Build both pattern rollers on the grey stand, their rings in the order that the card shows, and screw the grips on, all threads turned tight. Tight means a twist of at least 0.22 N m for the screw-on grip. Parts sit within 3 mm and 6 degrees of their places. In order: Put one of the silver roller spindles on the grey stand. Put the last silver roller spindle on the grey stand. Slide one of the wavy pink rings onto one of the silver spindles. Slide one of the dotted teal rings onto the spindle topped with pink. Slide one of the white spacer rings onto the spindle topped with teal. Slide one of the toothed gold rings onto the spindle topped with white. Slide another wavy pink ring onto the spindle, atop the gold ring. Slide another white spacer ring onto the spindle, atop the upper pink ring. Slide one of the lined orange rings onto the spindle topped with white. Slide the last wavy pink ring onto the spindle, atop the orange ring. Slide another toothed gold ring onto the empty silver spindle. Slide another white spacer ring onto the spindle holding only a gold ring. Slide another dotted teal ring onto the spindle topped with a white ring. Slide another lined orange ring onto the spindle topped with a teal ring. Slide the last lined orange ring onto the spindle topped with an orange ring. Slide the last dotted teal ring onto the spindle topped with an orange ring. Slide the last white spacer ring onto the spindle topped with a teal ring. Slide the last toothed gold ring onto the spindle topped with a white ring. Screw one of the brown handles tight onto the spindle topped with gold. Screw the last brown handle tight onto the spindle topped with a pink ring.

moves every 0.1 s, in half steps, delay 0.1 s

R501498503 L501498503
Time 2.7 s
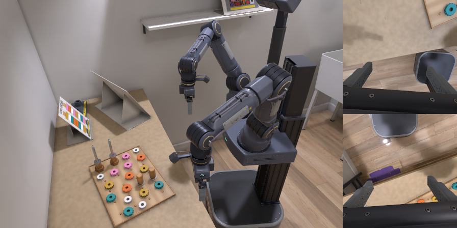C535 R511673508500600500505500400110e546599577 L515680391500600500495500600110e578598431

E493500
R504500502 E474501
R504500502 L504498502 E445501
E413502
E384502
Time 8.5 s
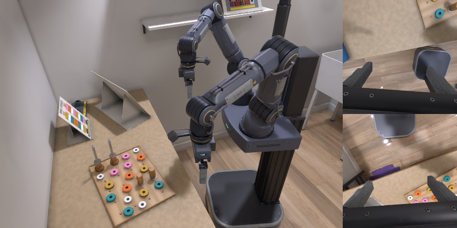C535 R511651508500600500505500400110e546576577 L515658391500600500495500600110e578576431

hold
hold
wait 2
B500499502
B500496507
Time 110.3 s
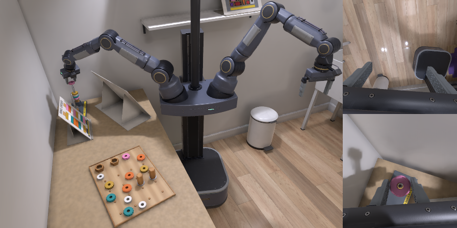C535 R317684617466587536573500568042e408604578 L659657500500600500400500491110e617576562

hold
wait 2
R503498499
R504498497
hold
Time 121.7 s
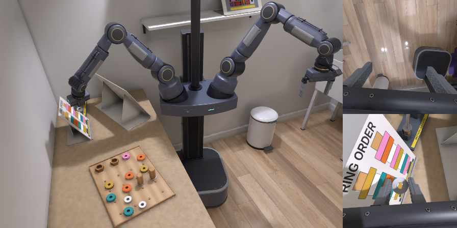C535 R353688543466587537574500567033e425586549 L659657500500600500400500491110e617576562

R453478597
R454478598
R453478600
R454482598
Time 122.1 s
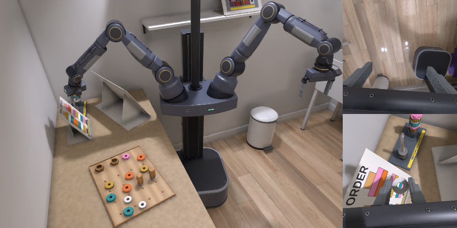C535 R343684564466587537574500567033e423586556 L659657500500600500400500491110e617576562

R453484600
R453486600500498500500
R453488600
R458492591
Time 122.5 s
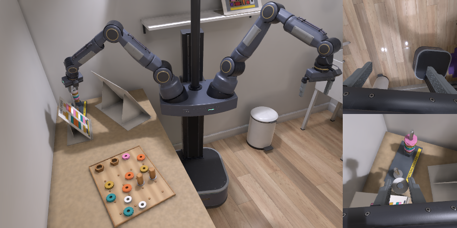C535 R333681584467587537574500568033e419589562 L659657500500600500400500491110e617576562

R463496578
R467498571
R468500569
R467506571
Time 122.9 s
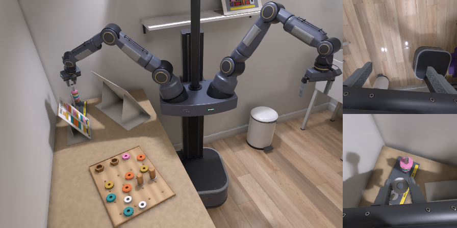C535 R324680602467587537573500568033e414595570 L659657500500600500400500491110e617576562

R468510573
R476516558
R486516531
R494510511
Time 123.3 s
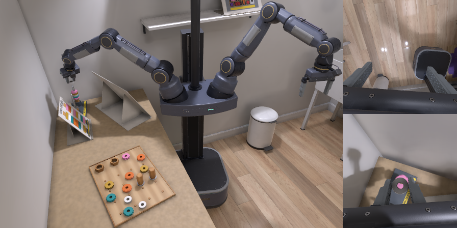C535 R318682615467587536573500568033e408602577 L659657500500600500400500491110e617576562

hold
R502498501
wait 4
R501498498
hold
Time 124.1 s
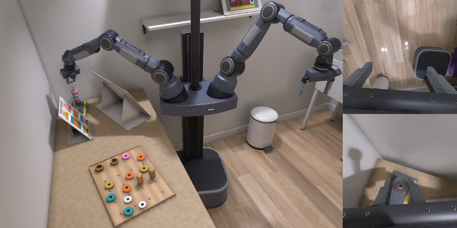C535 R317684617466587537573500568033e408604578 L659657500500600500400500491110e617576562

hold
hold
R502508501
R504518502
R504528502
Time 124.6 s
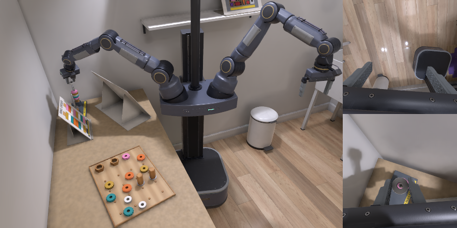C535 R317684617466587537573500568033e407604578 L659657500500600500400500491110e617576562

R502534501
R500544500
R500546500
R502538501
